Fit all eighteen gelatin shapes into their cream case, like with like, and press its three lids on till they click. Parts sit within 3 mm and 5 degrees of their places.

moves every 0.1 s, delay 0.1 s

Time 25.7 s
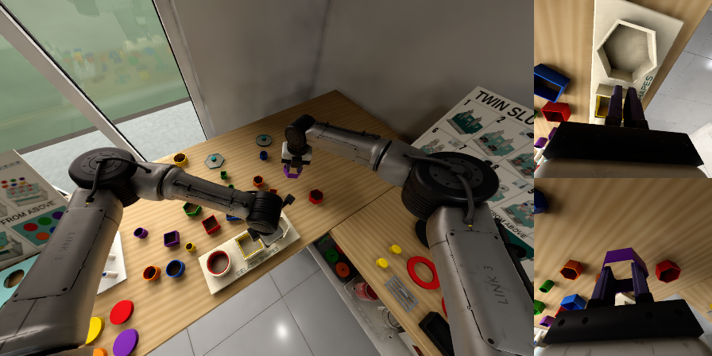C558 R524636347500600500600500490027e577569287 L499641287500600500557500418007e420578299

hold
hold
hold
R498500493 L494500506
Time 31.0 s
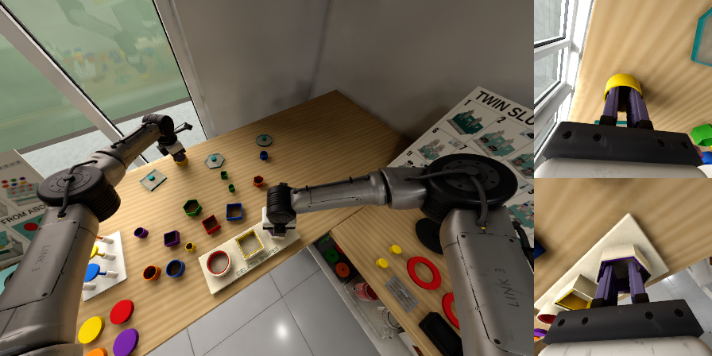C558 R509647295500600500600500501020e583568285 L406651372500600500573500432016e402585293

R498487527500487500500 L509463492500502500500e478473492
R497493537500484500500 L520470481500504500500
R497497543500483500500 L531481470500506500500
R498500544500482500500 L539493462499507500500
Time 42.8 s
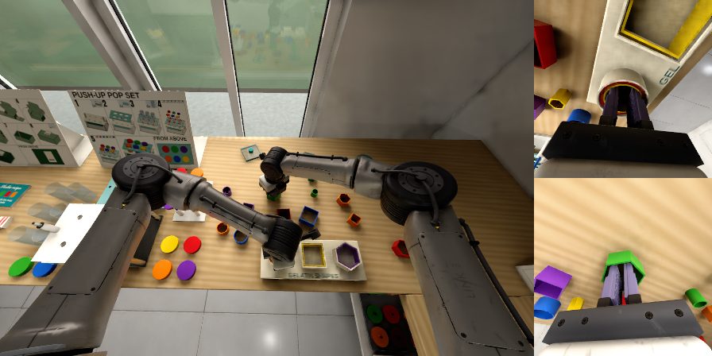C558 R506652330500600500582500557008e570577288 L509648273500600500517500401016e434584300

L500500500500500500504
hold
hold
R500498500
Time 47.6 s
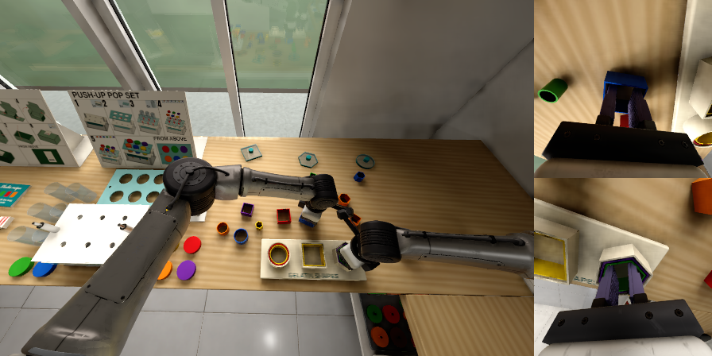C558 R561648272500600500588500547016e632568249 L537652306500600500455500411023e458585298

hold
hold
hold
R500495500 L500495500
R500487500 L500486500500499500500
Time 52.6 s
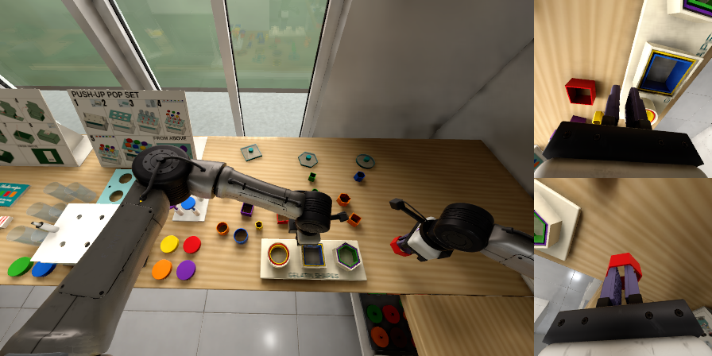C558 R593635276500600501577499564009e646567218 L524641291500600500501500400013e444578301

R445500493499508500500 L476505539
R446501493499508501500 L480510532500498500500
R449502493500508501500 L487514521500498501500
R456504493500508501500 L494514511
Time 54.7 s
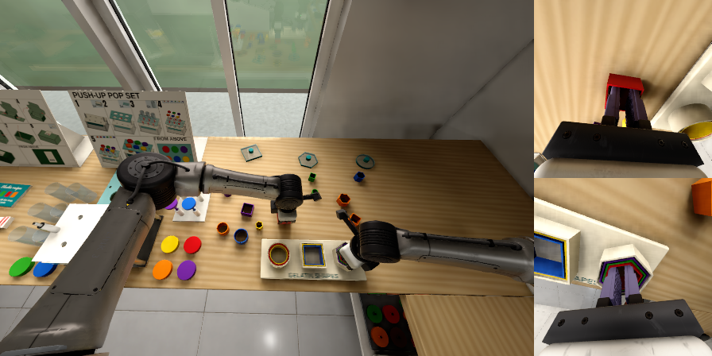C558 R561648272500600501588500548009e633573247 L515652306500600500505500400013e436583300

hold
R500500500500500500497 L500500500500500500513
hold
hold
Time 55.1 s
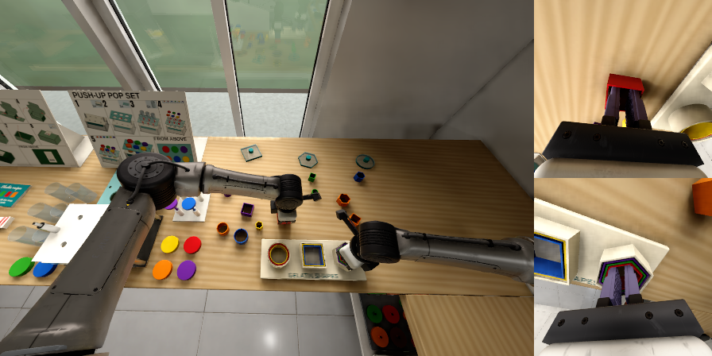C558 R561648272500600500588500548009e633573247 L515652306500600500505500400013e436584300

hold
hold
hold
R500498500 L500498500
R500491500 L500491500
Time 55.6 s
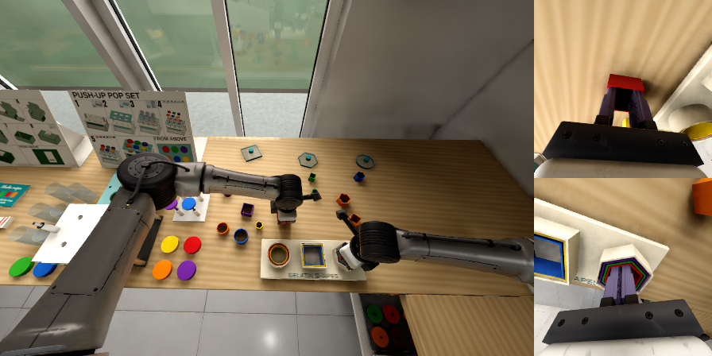C558 R561648272500600500588500548003e633573247 L515652306500600500505500400023e436583300

R501484503500501500540 L500481500
R504483516500501500540 L503470496500501500500
R507487531500501500540 L507463489500502500500
R509493543500502500540e492491511 L516469475500502501500e514479502
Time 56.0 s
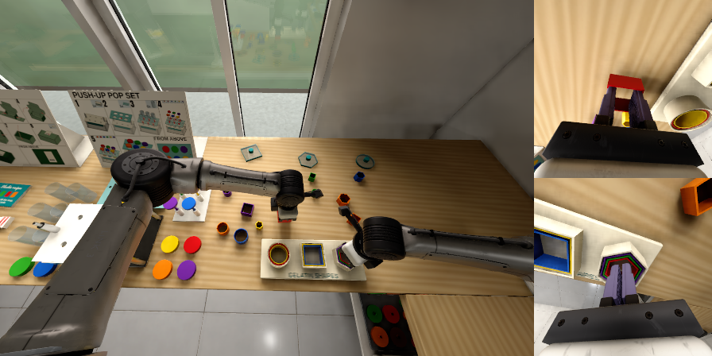C558 R562643276500600500588500547012e634570247 L516643305500600500504500400023e436577301

R510496549500503500500 L524482461500502500500
R512499551500503500500 L529493452500502500500
R513500550500502500500 L529498452500502500500
R512501550500502500500 L527502455500503500500
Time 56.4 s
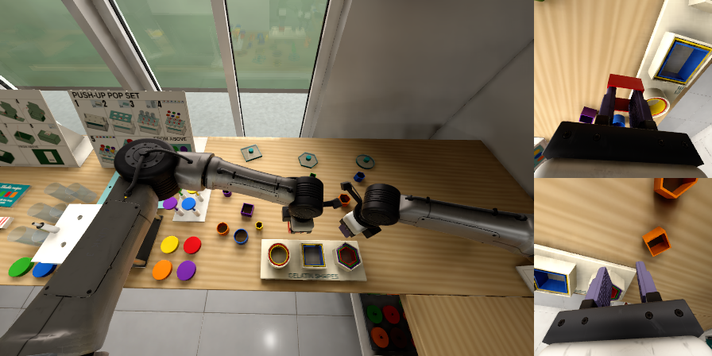C558 R566641294500600500590500544044e630568251 L524636291500600500502500400023e444574301

R511501550501502500500e485500518 L524504461
R510506545501503500500e484502519 L517507471499502500500
R509510538e485505517 L511509482
R505514525500502500500 L505507492500501500500
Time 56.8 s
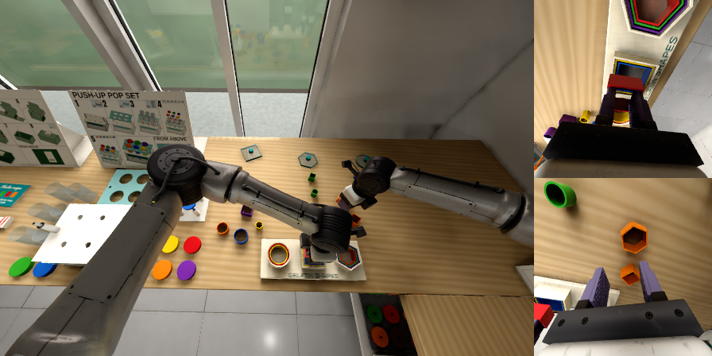C558 R571642314500600500591500541048e624569259 L534638275500600500499500400023e457577299

R502515513
R501510505
hold
hold
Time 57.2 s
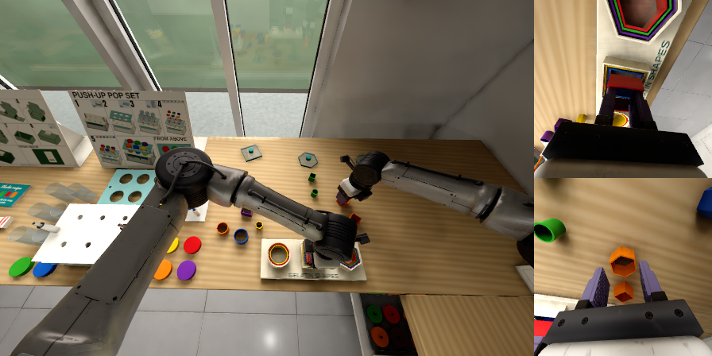C558 R573647321500600500592500539048e621571262 L535639273500600500498500400023e459578299

hold
R500502501 L500502500
R500503502 L500506499
R499505502 L500511499500501500500
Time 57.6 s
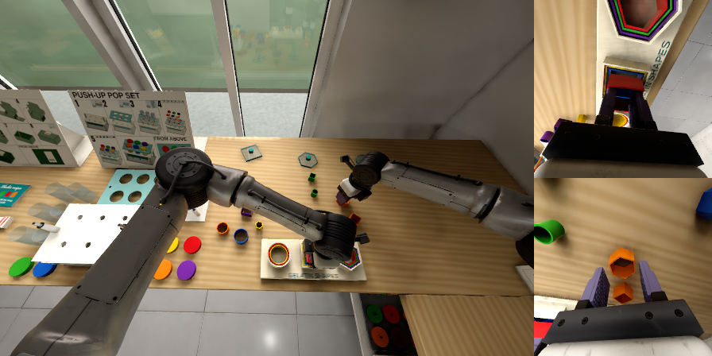C558 R573647322500600500592500539048e621572263 L535640273500600500498500400023e459578299

R499506500 L500515500
R500507500 L500517500
R501506500 L500516500
L500511500
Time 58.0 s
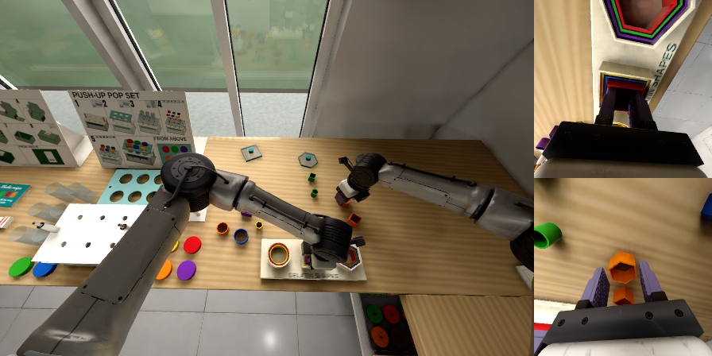C558 R572650322500600500592500539048e620573263 L535646273500600500497500400023e459581298

R500502500 L500506500
L500502500
hold
R500499500500500500497 L500500500500500500497
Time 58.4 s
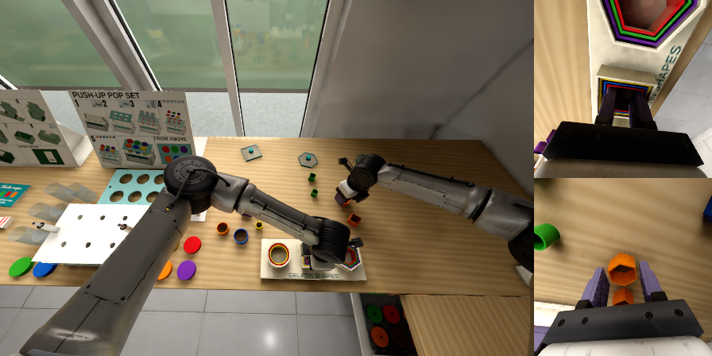C558 R572651322500600500592500539048e620574263 L535648273500600500497500400023e459583298

R500499500500500500496
hold
L500500500500500500496
R500500500500500500497
L500500500500500500497
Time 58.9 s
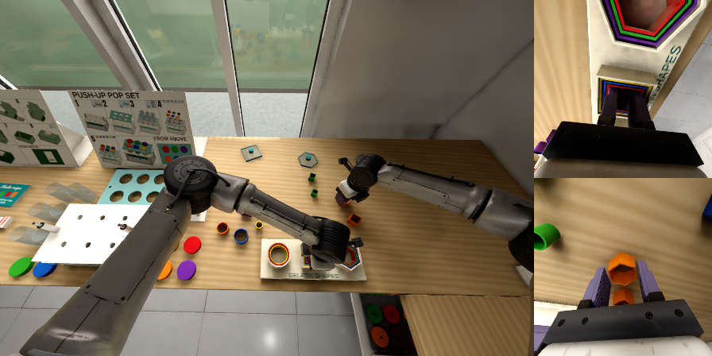C558 R572651322500600500592500539041e620573263 L535648273500600500497500400019e459583298

R500500500500500500497
hold
R500499500 L500499500
R500492500 L499491500e501491501
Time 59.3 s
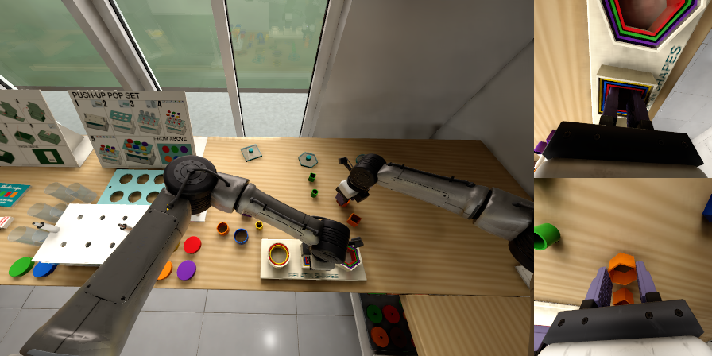C558 R572651322500600500592500539039e620574263 L535648273500600500497500400016e459583298

R500482499500499500500 L497484502500500500532
R499469495500495500500 L486483511500501500500
R497463487500490500500 L473487521500502500500
R493469471500486500500e514482485 L462492528500504500500
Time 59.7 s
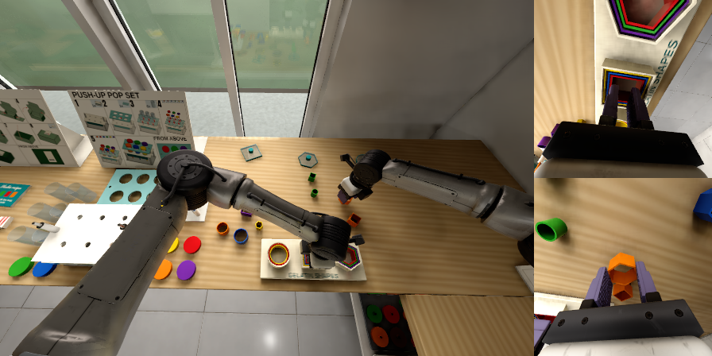C558 R572643321500600500591500542039e621570262 L533643274500600500496500400021e457579299

R489482455500485500500e517486480 L457497531500504500500
R488493446500484500500e517492479 L456500532500504500500
R488499443499484500500e517498479 L456501532499504501500
R488499444499484500500e515497481 L456498533500505501500
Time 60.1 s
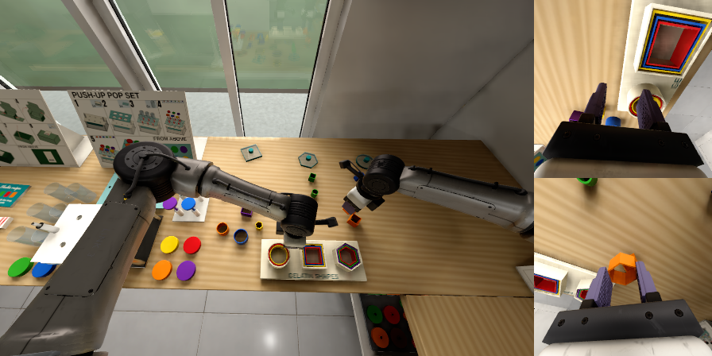C558 R568634302500600501578500562039e630564252 L514641288501600500490500400048e433575301

R488502445500484500500 L456501534500505500500
R489504448500484500500 L456501533500504500500
R490504452499485500500 L457501532500504500500
R493507466499488500500 L460505529500504500500
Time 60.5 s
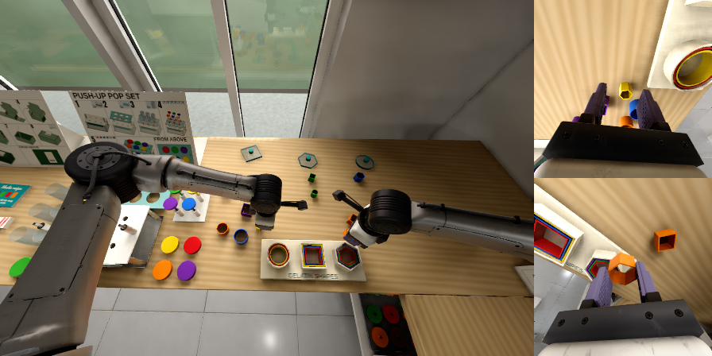C558 R564635283500600501564499577039e634565247 L498642301500600500484500401048e418574299

R495509479499491500500 L466510526500504500500
R497507490499495500500 L477513518500504501500
L488514509
R501500500 L496510503501501500500
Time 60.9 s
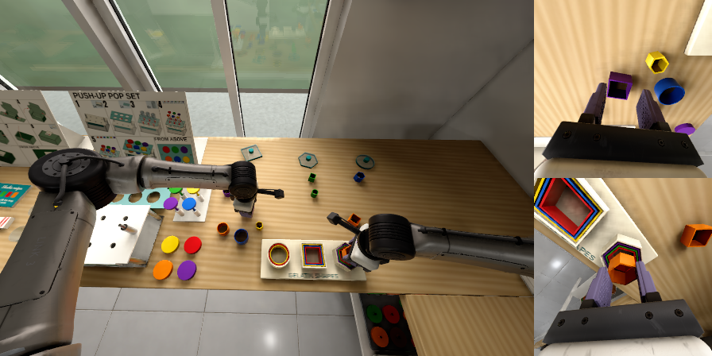C558 R561638272500600500553500585039e635568245 L483646312500600499478499403048e407576296

hold
hold
hold
R500502501500499500500 L500501501
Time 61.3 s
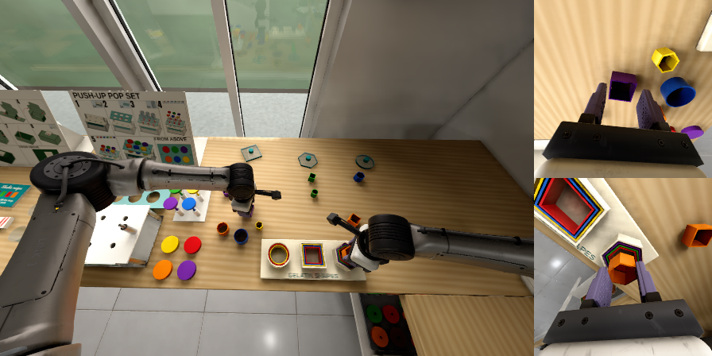C558 R561638272500600500553500585039e635568245 L482648312500600500477500403048e406577295

R500505501 L500503502
R500510500 L499505501
R500513500 L499506500
R500515499 L500506500
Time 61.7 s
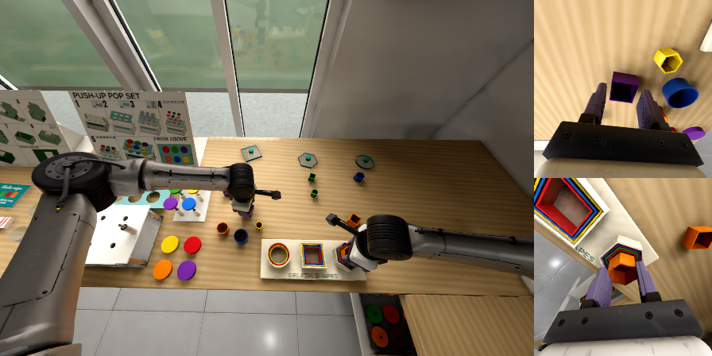C558 R561641272500600500552500585039e634570246 L482649313500600500477500403048e406578295

R500514500e498503504 L500505500
R500510500e498502503 L500504500e502499501
hold
R500501500
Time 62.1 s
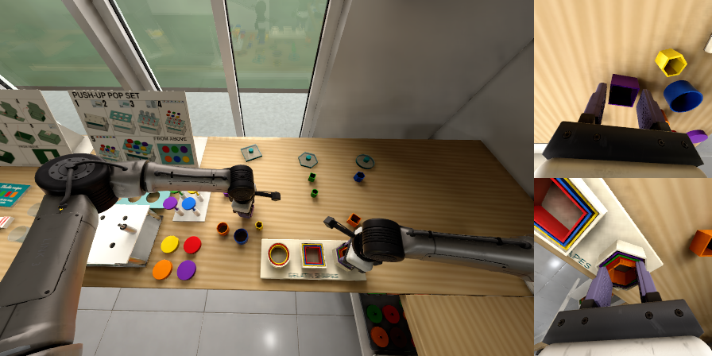C558 R561645272500600500552500585039e634570247 L482651313500600500477500403048e406578295

L500500500
R500501500500500500504 L500500500500500500497
hold
R500500500 L500500500500500500496
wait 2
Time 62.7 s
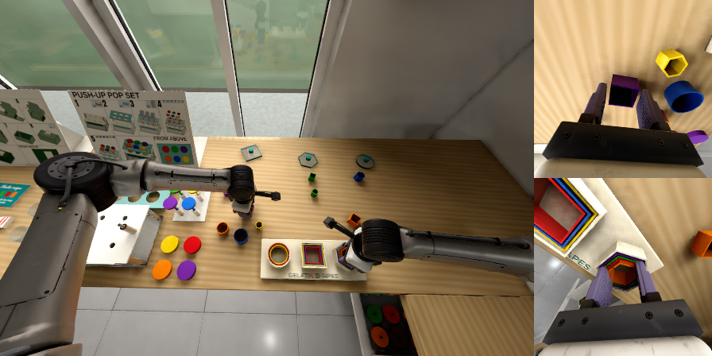C558 R561645272500600500552500585042e634571247 L482650313500600500477500403044e407577296

L500500500500500500497
hold
L500500500500500500497
hold
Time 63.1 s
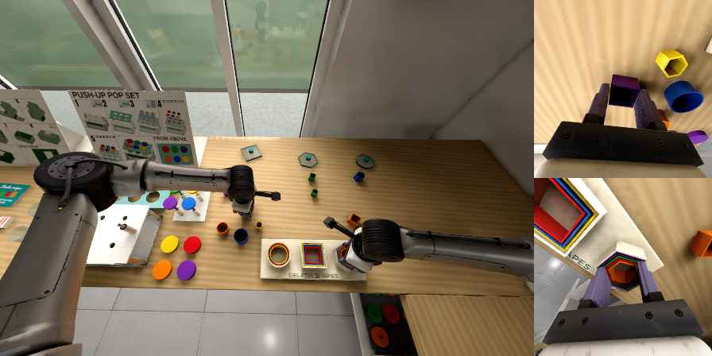C558 R561645272500600500552500585043e634571247 L482650313500600500477500403039e407577296

hold
R500496501 L500495500
R501488502 L500487500
R505484512500502500497 L503475498500499500500
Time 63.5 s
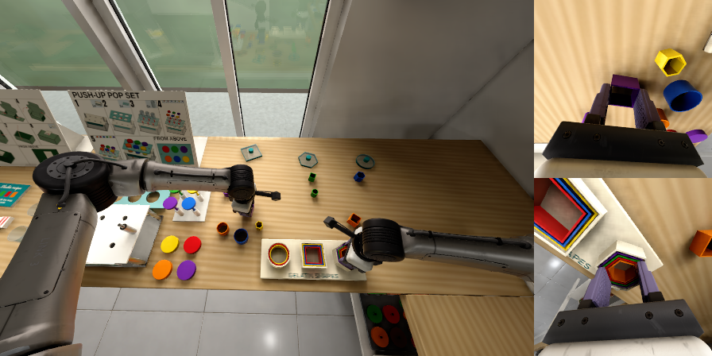C558 R561643273500600500552500585043e634569247 L482648313500600500477500403039e406576296

R513486528500506500500 L508465495500498500500
R519491542500511500500 L519465487500497500500
R522496550500515500500e498493504 L533476476499496500500e525486510
R524499553500517500500 L544488468499496500500
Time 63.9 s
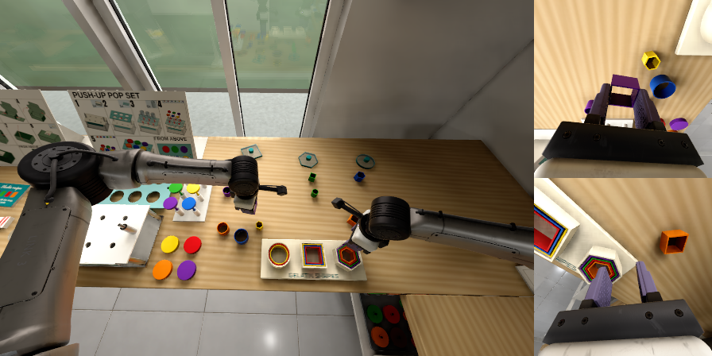C558 R567639285500600500561500579040e634567246 L487636309500600500481500402039e408571296

R525500553501517500500 L548496465500495500500
R524500553501517500500 L547499464500495500500
R523500553500517499500 L547500464500496500500
R523500554500517499500e485499519 L547500465500496500500
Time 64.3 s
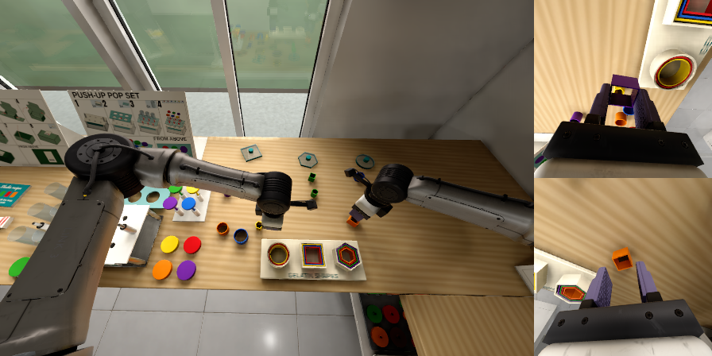C558 R578639310500600500581500559040e630567252 L509634292500600500488500401039e430571301

R524500554501517500500 L547500465500495500500e553502501
R524500553501517500500 L545501466500495500500
R524501553500517500500 L543502468500496499500
R522506551500517499500 L534506474500496499500
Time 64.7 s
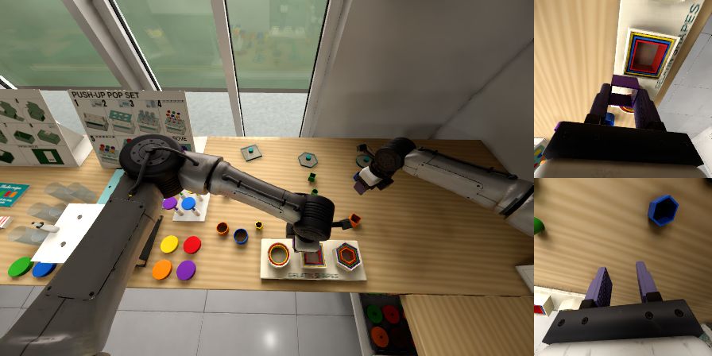C558 R587639330499600500591501540040e624567259 L526634279499600500494500400039e446571301

R519511546501516499500 L523508482
R514516534501512499500 L512508491499498500500
R508519519501507500500 L505504496
R503517507
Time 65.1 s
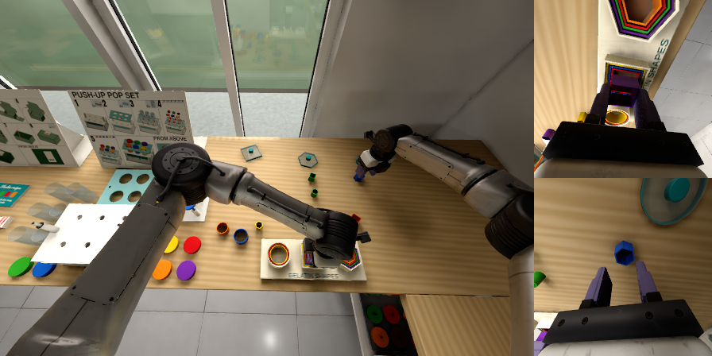C558 R595643346500600500598500521040e613573269 L535637273500600500498500400039e459575299

R501510501500501499500
hold
hold
hold
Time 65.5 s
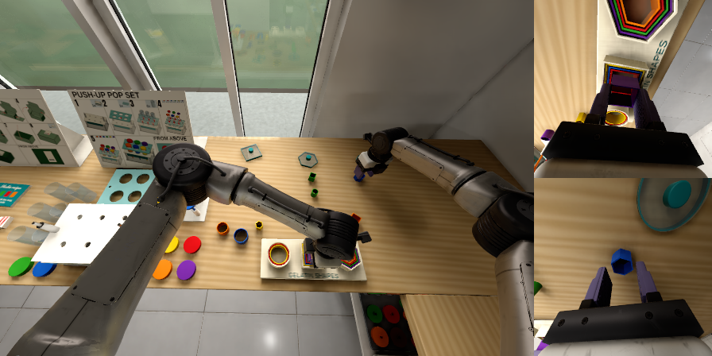C558 R595647347500600500598500520040e611576271 L535637273500600499498499400039e459575299

R500500502
R499500504
R499502504 L499503500
R499504502 L499505501501501500500
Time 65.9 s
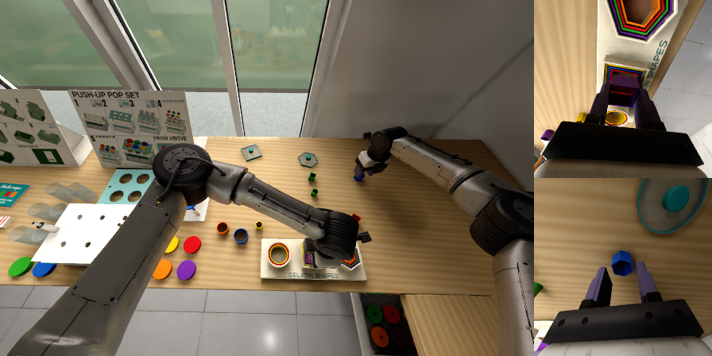C558 R595647349500600500598500520040e609577272 L535638273500600500498500400039e459575299

R500505500 L500510500
R500506500 L500513500
R500506500 L500515500
R499506500 L500514500
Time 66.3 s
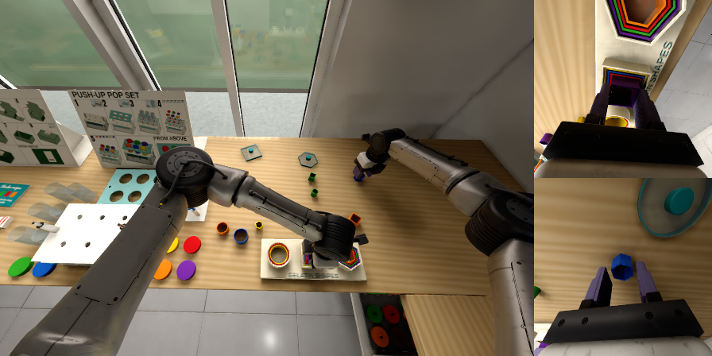C558 R595649349500600500598500520040e609578272 L535642273500600500497500400039e459577299

L500510500
R500502500 L500505500
hold
hold
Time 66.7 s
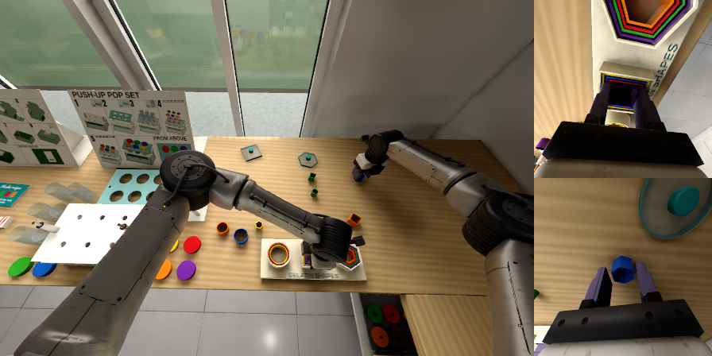C558 R595650349500600500598500520040e609579272 L535645273500600500497500400039e460580298

R500500500500501500497 L500500500500500500504
Re500497499
hold
hold
R500500500500499500497
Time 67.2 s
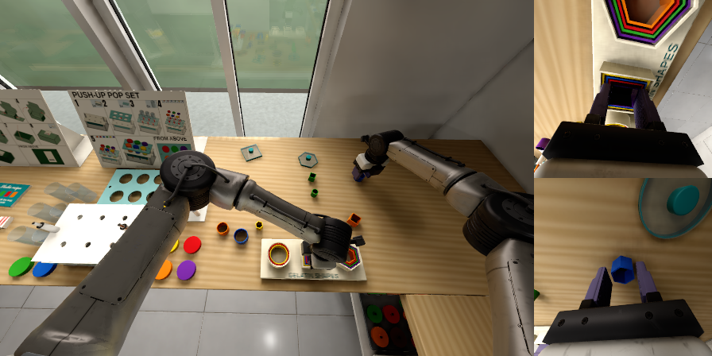C558 R595651349500600500598500519037e608578272 L535645273500600500497500400039e460580298

hold
R500500500500500500497
hold
R500499500 L500499500
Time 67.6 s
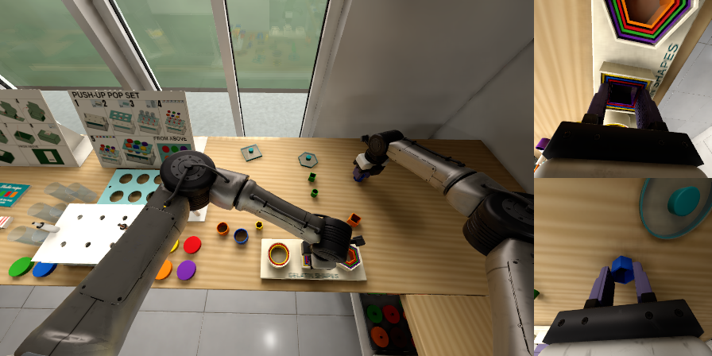C558 R595651349500600500598500520031e608578272 L535645273500600500497500400043e460580298

R500491500 L498492500
R500481499500499500500 L494485502500500500512e492488503
R499469496500496500500 L479484506e477484506
R495464489500493500500 L463488511
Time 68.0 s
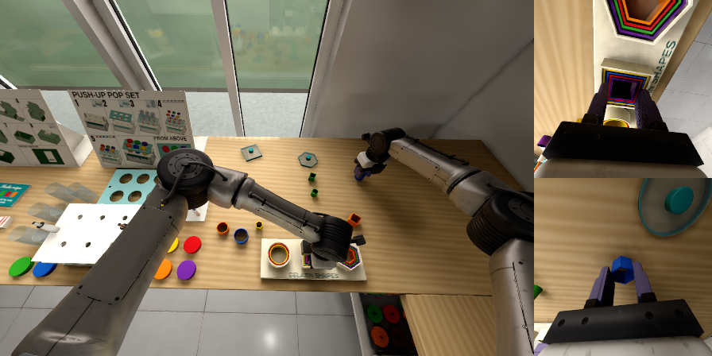C558 R595645348500600500598500520031e611574271 L533641273500600500497500400043e456576300

R488470474500490500500 L449495513
R481481459500487500500e528481476 L444498514
R479492450500486501500e528485474 L443500514
R478498449499485501500e525491474 L443501515
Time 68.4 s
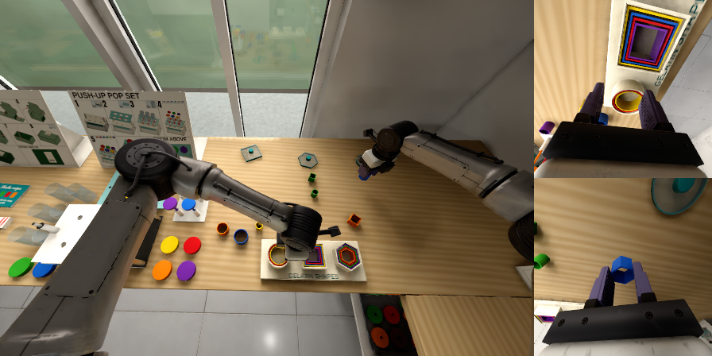C557 R590635339501600501594499533031e619568264 L515639278500600501497501400055e439574301

R478500449499485500500e521496477 L443501516
R478501449499486500500e517496480 L444502515
R478501449499486500500e515496481 L448507514
R478501449499486500500e513498483 L456513511
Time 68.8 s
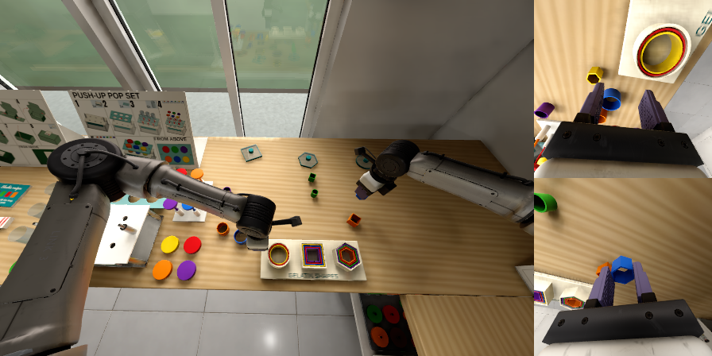C557 R581634317501600501585499552031e628565254 L491640285500600500497501400055e414572298

R478500449499486501500e512501483 L472518507
R478501449499485501500e510500486 L488518504
R479501449499485500500e507501489 L497512501
R479500450500486500500e506499491 L500503501
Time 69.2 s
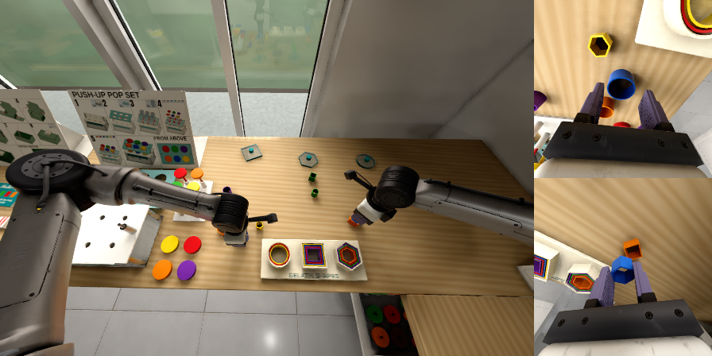C558 R571634294500600501571500571031e634564246 L479647288500600500497500400055e401575294

R479504453499486500500 L499502500
R481504459499487500500
R487508470499490500500
R492508482500493501500
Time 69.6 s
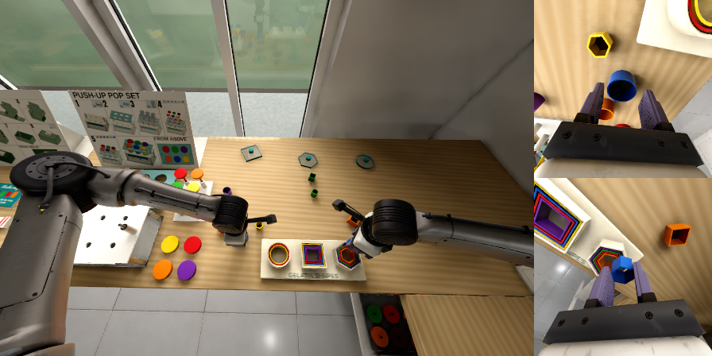C558 R563635277500600501558499582031e635565245 L478647288500600500497500400055e401575294

R496506491
R499502497499499500500
hold
hold
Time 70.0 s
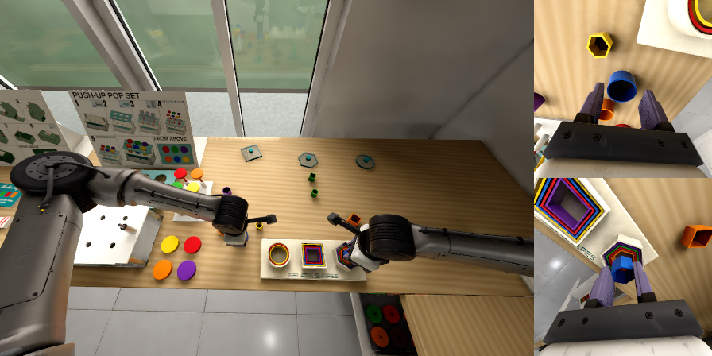C558 R561637272500600500552500585031e635567245 L478647288500600500497500400055e401575294

R500503501 L500501501
R500506501 L499503501
R500510501 L499505501
R500513500 L500506501
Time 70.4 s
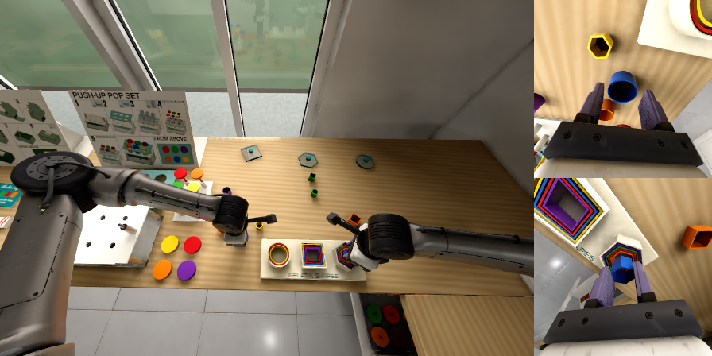C558 R561639272500600500552500585031e634568246 L478648289500600500497500400055e401575294

R500515500 L500506500
R500514500 L500506500
R499510500 L500504500
L500502500
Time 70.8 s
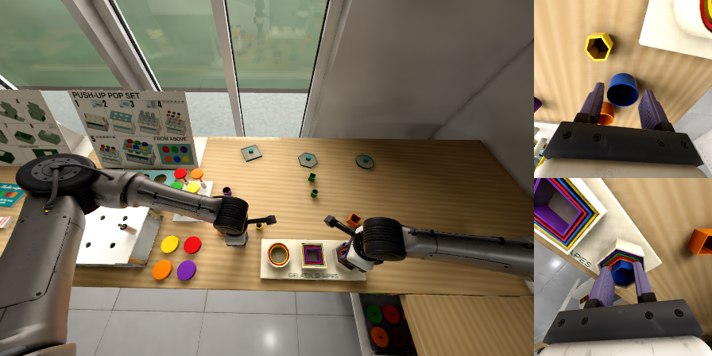C558 R561644272500600500552500585031e634571247 L478650289500600500497500400055e401577294

R500501500
hold
R501500500500500500504 L500500500499500500497
R500500500
